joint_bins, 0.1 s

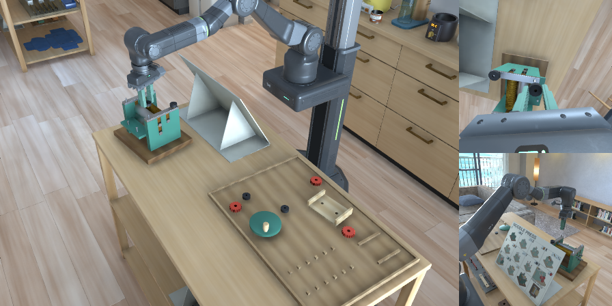R joints -8 63 31 0 87 -107, 780 32 238, 0 0 -100, 91 42 0, 27. Torso joints 491. Base. Camera 1239 1306 1073, -41 -66 -63, -85 53 0

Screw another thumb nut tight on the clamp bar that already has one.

129 129 130 128 125 127 30 128 128 128 128
